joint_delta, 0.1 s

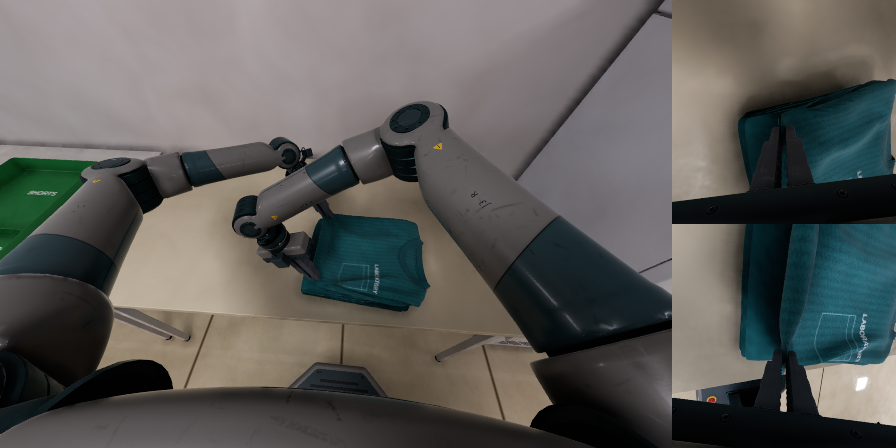R joints 90 -16 -117 91 -82 87 -71, 412 96 109, -3 -43 -90, -6 -90 43, 7. L joints 72 34 -87 90 92 -63 48, 634 81 109, -3 -43 -90, -5 -90 43, 7. Torso joints 756. Base. Head 5 52. Camera 132 9 714, 61 5 -79, 9 -100 0

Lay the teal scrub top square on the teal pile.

R485499513491486515500499 L499506501501501500495498 T496 B500500500
